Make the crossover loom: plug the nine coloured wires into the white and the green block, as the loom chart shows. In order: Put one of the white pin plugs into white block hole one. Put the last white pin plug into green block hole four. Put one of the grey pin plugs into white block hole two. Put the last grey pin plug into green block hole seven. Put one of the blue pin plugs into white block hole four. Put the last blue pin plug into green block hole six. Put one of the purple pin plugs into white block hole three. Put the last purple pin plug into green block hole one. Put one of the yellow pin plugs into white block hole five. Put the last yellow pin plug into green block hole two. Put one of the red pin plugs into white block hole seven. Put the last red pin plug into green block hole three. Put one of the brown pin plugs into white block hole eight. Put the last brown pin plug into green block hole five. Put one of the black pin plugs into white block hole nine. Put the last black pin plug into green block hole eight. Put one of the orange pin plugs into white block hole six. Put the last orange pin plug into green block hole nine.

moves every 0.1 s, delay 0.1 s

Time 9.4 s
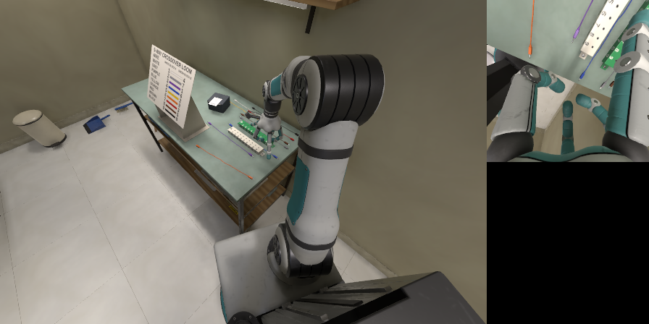C553 R528651397500600500596500529026t500479632i611464631m513517632r487517632l389464631e533537309 E483553

B503491508
B506481517
B510470526
B513460534
B516453541
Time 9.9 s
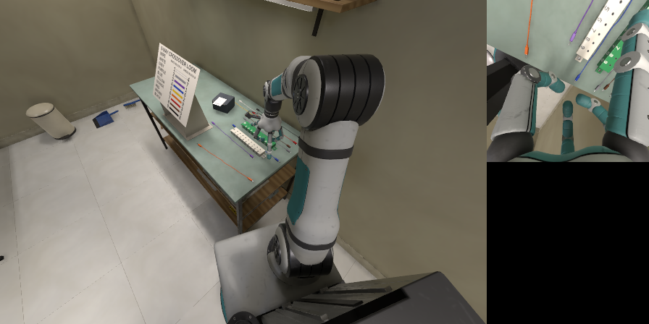C553 R529650397500600500596500529026t500479632i611464631m513517632r487517632l389464631e535537310 E483553

B519447547
B521443551
B522440553
B522439554
B522440554
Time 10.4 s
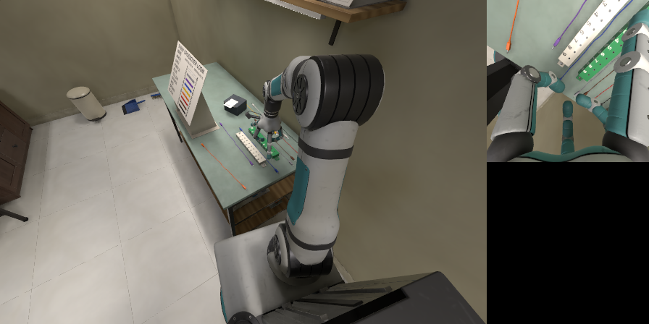C553 R528650397500600500596500529026t500479632i611464631m513517632r487517632l389464631e534537309 E483553

B521443552
B519447548
B517453542
B514460535
B510468528
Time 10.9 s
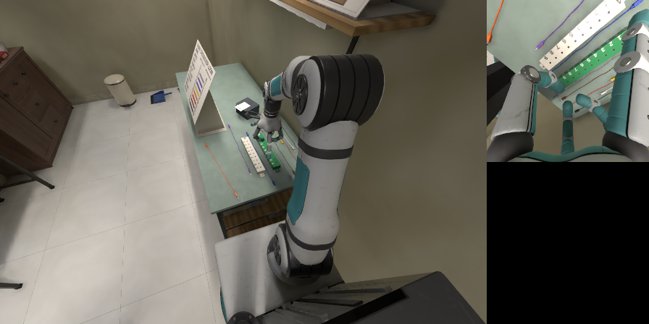C553 R528651397500600500596500529026t500479632i611464631m513517632r487517632l389464631e533537309 E483553

B507478520
B504489510
hold
hold
hold
